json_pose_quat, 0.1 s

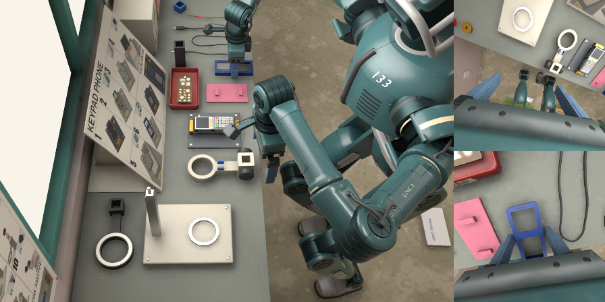R 355 -343 15, 1 0 -100, -15 -99 0, 63. L 393 140 237, 0 0 -100, 0 -100 0, 110. Base. Camera 619 741 1177, -13 -55 -82, -98 18 3
{"right": {"position": [0.355, -0.343, 0.015], "rotation": [0.000, 0.997, -0.076, 0.003], "gripper": 0.063}, "left": {"position": [0.393, 0.140, 0.237], "rotation": [0.000, -1.000, -0.001, 0.000], "gripper": 0.110}, "base": [0.000, 0.000, 0.000]}

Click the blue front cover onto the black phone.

{"right": {"gripper": 0.023}}
